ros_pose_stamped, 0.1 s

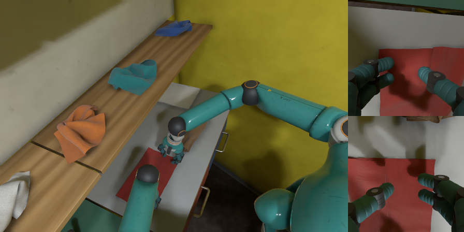R 569 -127 864, 23 4 -97, -97 -9 -23, 31, tips 0 -24 145, 12 23 146, -12 23 146. L 550 85 867, 24 2 -97, 97 10 24, 30, tips 0 24 145, 12 -23 147, -12 -23 146. Base. Camera 235 281 1659, 40 -58 -71, -86 -51 -7
right_pose: {position: {x: 0.5689, y: -0.1272, z: 0.8643}, orientation: {x: -0.735, y: 0.668, z: -0.073, w: 0.091}}
right_gripper: {position: 0.0306}
right_thumb: {thumb_x: 0.0000, thumb_y: -0.0244, thumb_z: 0.1455}
right_index: {index_x: 0.0115, index_y: 0.0231, index_z: 0.1464}
right_middle: {middle_x: -0.0115, middle_y: 0.0235, middle_z: 0.1462}
left_pose: {position: {x: 0.5501, y: 0.0855, z: 0.8671}, orientation: {x: 0.665, y: 0.737, z: 0.089, w: 0.080}}
left_gripper: {position: 0.0300}
left_thumb: {thumb_x: 0.0000, thumb_y: 0.0241, thumb_z: 0.1454}
left_index: {index_x: 0.0115, index_y: -0.0231, index_z: 0.1465}
left_middle: {middle_x: -0.0115, middle_y: -0.0229, middle_z: 0.1465}
base: {forward: 0.0000, left: 0.0000, turn_left: 0.000}

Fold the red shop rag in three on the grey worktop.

right_pose: {position: {x: 0.5573, y: -0.1275, z: 0.8632}, orientation: {x: -0.739, y: 0.672, z: -0.031, w: 0.045}}
right_thumb: {thumb_x: 0.0000, thumb_y: -0.0246, thumb_z: 0.1453}
right_index: {index_x: 0.0115, index_y: 0.0232, index_z: 0.1463}
right_middle: {middle_x: -0.0115, middle_y: 0.0242, middle_z: 0.1463}
left_pose: {position: {x: 0.5384, y: 0.0830, z: 0.8649}, orientation: {x: 0.668, y: 0.742, z: 0.042, w: 0.038}}
left_gripper: {position: 0.0302}
left_thumb: {thumb_x: 0.0000, thumb_y: 0.0249, thumb_z: 0.1454}
left_index: {index_x: 0.0115, index_y: -0.0236, index_z: 0.1467}
left_middle: {middle_x: -0.0115, middle_y: -0.0240, middle_z: 0.1467}
